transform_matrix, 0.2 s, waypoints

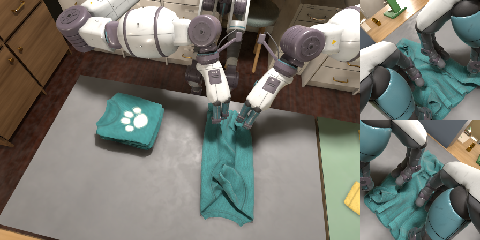R 638 28 64, 0 8 -100, 95 32 2, 44, tips 21 26 153, 30 90 155, 6 90 154. L 639 129 68, -1 -9 -100, -94 35 -2, 44, tips 21 -26 153, 30 -90 155, 6 -91 154. Base. Camera 1061 -14 694, -49 -10 -87, -19 98 0
right matrix: -0.325 0.946 -0.004 0.638 0.943 0.325 0.077 0.028 0.075 0.021 -0.997 0.064; gripper: 0.044; thumb: 0.021 0.026 0.153; index: 0.030 0.090 0.155; middle: 0.006 0.090 0.154
left matrix: -0.350 -0.937 -0.010 0.639 -0.933 0.350 -0.089 0.129 0.087 -0.022 -0.996 0.068; gripper: 0.044; thumb: 0.021 -0.026 0.153; index: 0.030 -0.090 0.155; middle: 0.006 -0.091 0.154
base: 0.000 0.000 0.000

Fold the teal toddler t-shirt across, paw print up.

right matrix: -0.328 0.945 -0.001 0.638 0.942 0.327 0.075 0.029 0.071 0.023 -0.997 0.063
left matrix: -0.351 -0.936 -0.012 0.637 -0.932 0.351 -0.089 0.126 0.088 -0.020 -0.996 0.065; middle: 0.006 -0.090 0.155
